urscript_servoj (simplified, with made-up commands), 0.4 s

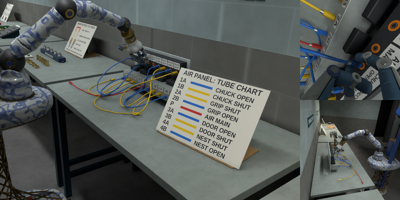R joints 25 43 30 74 -27 40 10, 730 -71 191, 48 -1 -88, 88 0 48, 28, tips 0 28 102, 17 10 146, -16 8 148. Torso joints 563. Base. Camera -236 -1452 609, 56 75 -36, 81 -59 2
servoj([0.4342, 0.7499, 0.5255, 1.2915, -0.4693, 0.7015, 0.1721])
rq_move(205)
set_thumb([0.000, 0.028, 0.102])
set_index([0.017, 0.010, 0.146])
set_middle([-0.016, 0.008, 0.148])
set_torso([0.563])
set_base([0.000, 0.000, 0.0000])

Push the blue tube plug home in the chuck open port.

servoj([0.4528, 0.7035, 0.5192, 1.3877, -0.4742, 0.6126, 0.1945])
rq_move(203)
set_middle([-0.017, 0.012, 0.145])
set_base([0.000, 0.000, -0.0001])
